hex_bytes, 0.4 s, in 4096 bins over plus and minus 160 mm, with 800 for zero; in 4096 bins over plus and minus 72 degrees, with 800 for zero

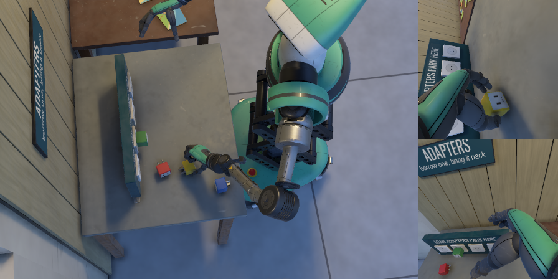R -140 1661 959, -10 67 -73, -99 -3 12, 96, tips 15 -12 123, 21 106 124, 4 106 125, -13 107 122, -28 104 102. L -32 2033 623, -51 83 -22, 38 -1 -92, 56, tips 15 -10 124, 24 -81 125, 6 -81 126, -10 -41 66, -22 -39 59. Base. Camera 2073, 2 94 33, 100 -2 0

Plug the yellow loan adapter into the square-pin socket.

8008008008008008000008008008008008008008008008008008008008008008007FE7FE8798008008008ED8007C480080084F8007FF85D801800800800800800800800800800
